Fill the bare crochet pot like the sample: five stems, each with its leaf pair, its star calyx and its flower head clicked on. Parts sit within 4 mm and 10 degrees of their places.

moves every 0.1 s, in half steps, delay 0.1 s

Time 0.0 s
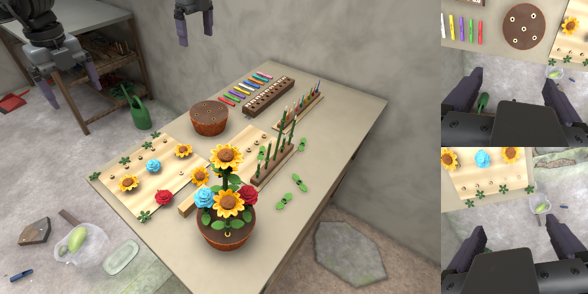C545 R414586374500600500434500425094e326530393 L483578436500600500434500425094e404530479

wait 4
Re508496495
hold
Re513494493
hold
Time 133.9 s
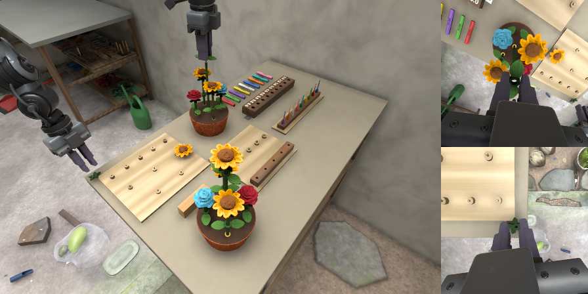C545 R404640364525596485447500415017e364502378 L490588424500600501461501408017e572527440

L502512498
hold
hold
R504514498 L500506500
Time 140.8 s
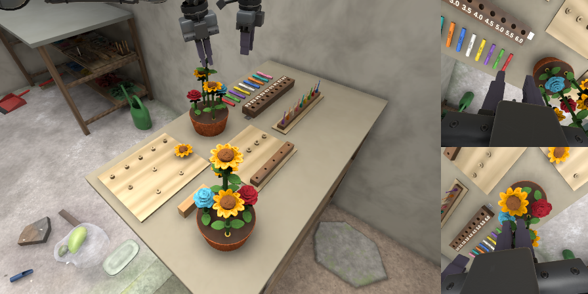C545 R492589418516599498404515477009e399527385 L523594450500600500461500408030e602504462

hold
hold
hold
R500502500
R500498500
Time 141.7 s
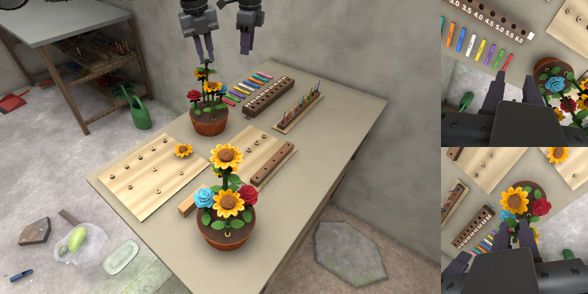C545 R491584416515599498404514477019e398527386 L524594450500600500461500408030e602504462

R468514456498492506500
R461540441500490506521
R455556438501490508500
R453562438499492508515
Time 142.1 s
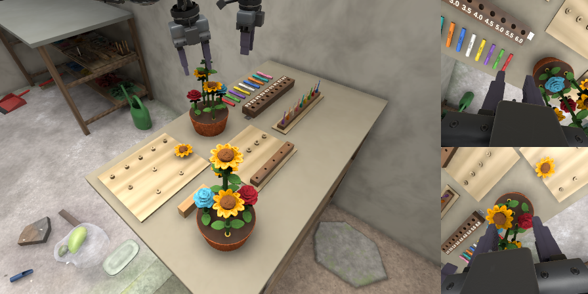C545 R482591405510600499405509470055e388524398 L523594450500600500461500408030e602504462

R459566437498492506500 L502500500500500498500
R461572443499490508506
R466578453501492508500
R472582458500492506500e515508493
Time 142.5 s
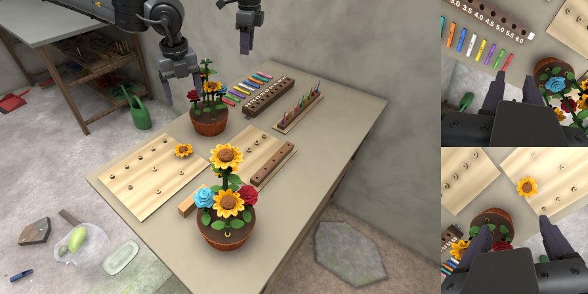C545 R473610391504600500407503463074e387524406 L524594450500600500461500408030e602505461

R477588470500492506500
R482592473498494506500
R491592489500496504500 L500500500
R498588496500496502500
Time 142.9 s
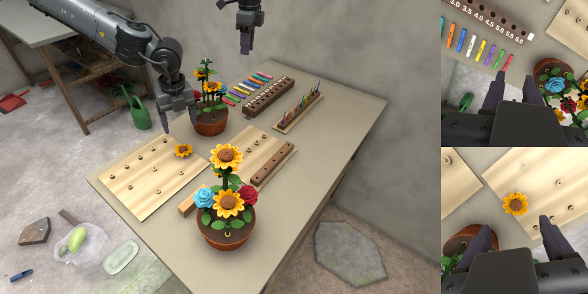C545 R470630387500600500409500459074e394527401 L523594450500600500461500408030e602505461

R500568498
R498544498
R498520500
hold
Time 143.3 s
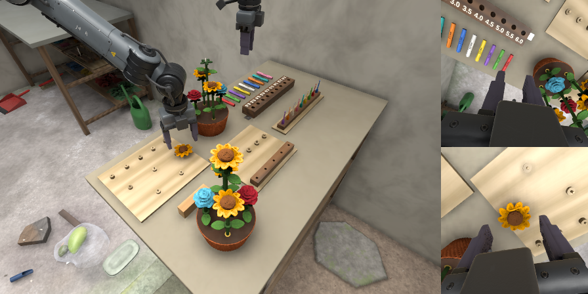C545 R470639386500600500409500458074e399529399 L523594450500600500461500408030e602505461

R502500500
hold
R500502500
R498514502
R500528502
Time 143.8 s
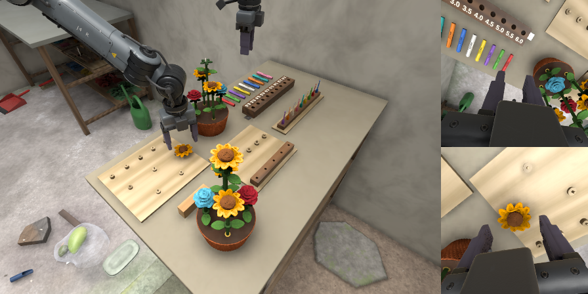C545 R470641387500600500409499458074e400529399 L523594450500600500461500408030e602505461

R500536502
R500540500
R500534500500502500500
R500522500
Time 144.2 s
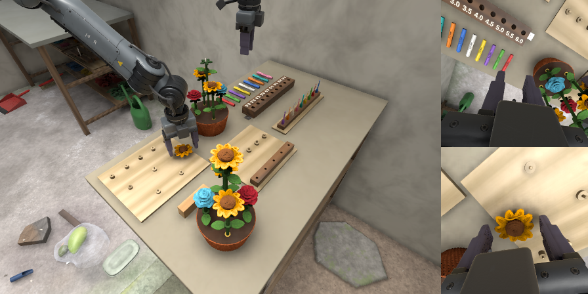C545 R470649387499600500409499459074e406531399 L524594450500600500461500408030e602505461

R500510500
hold
hold
R498500500500500500472
R498500500
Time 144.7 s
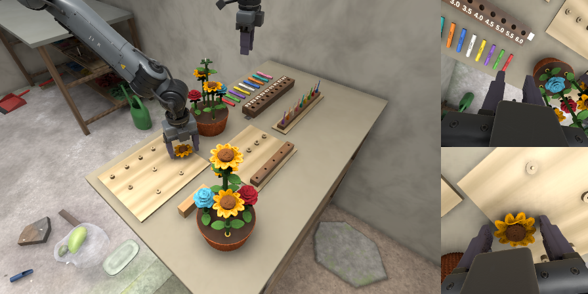C545 R470650387500600500409500459074e407531399 L523594450500600500461500408030e602505461

hold
hold
hold
hold
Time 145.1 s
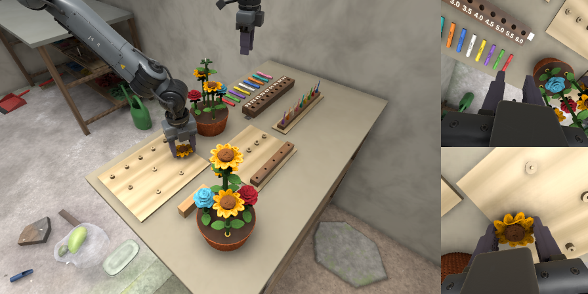C545 R470650387500600500409500459053e407531399 L523594450500600500461500408030e602505461

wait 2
R500476500500500500490e484496495
R502450502e464490497
R502426504
R505406508
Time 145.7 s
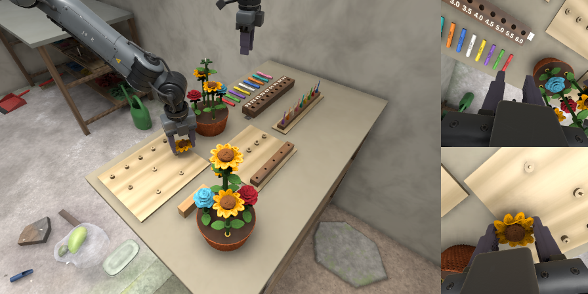C545 R470640387500600500409500459053e400529399 L523594450500600500461500408030e602505461

R507396511
R509396517
R512398525
R517398531
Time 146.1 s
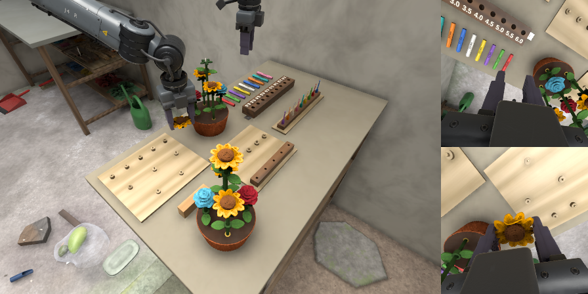C545 R472616391500600500409500459053e390525403 L523594450500600500461500408030e602505461

R523402538
R526410550500498500500
R531418560
R535422565
